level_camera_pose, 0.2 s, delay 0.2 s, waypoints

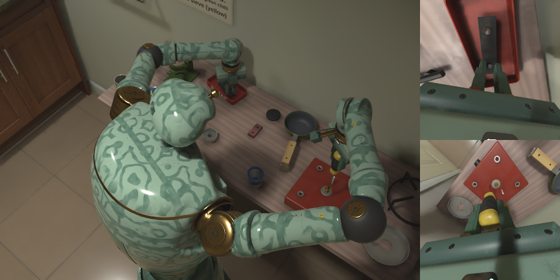R 318 1034 676, 1 100 0, -34 0 94, 28. L 30 1273 1179, -1 100 0, 97 1 23, 16. Base. Camera 1308, -3 81 59, 100 4 0
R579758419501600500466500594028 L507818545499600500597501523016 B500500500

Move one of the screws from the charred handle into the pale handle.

R579758419501600500465500594000 L507820545499600501597501523016 B500499500
